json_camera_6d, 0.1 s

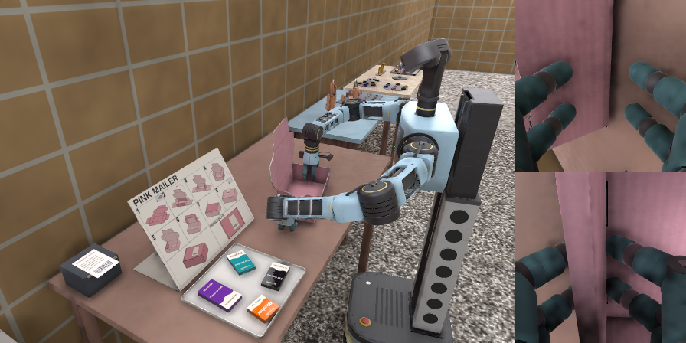R 236 25 1613, 4 85 52, -33 50 -80, 6, tips 19 -12 129, 19 10 128, -19 10 128, -19 -11 128. L 121 156 1302, 27 20 94, -19 97 -15, 40, tips 19 28 131, 19 -28 131, -19 -28 131, -19 28 131. Base. Camera 789, -2 -89 -46
{"right": {"position": [0.236, 0.025, 1.613], "rotation": [0.943, 0.144, -0.300, -0.331, 0.503, -0.798], "gripper": 0.006, "thumb": [0.019, -0.012, 0.129], "index": [0.019, 0.010, 0.128], "middle": [-0.019, 0.010, 0.128], "ring": [-0.019, -0.011, 0.128]}, "left": {"position": [0.121, 0.156, 1.302], "rotation": [0.944, 0.134, -0.303, -0.186, 0.971, -0.152], "gripper": 0.040, "thumb": [0.019, 0.028, 0.131], "index": [0.019, -0.028, 0.131], "middle": [-0.019, -0.028, 0.131], "ring": [-0.019, 0.028, 0.131]}, "base": [0.000, 0.000, 0.000]}

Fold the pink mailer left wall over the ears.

{"right": {"position": [0.237, 0.027, 1.615], "rotation": [0.944, 0.139, -0.301, -0.329, 0.502, -0.800], "gripper": 0.000, "thumb": [0.019, -0.009, 0.128], "index": [0.019, 0.005, 0.126], "middle": [-0.019, 0.005, 0.126], "ring": [-0.019, -0.004, 0.126]}, "left": {"position": [0.127, 0.162, 1.317], "rotation": [0.946, 0.129, -0.296, -0.180, 0.972, -0.153], "gripper": 0.040, "thumb": [0.019, 0.029, 0.131], "index": [0.019, -0.028, 0.131], "middle": [-0.019, -0.028, 0.131], "ring": [-0.019, 0.028, 0.131]}, "base": [0.000, 0.000, 0.000]}
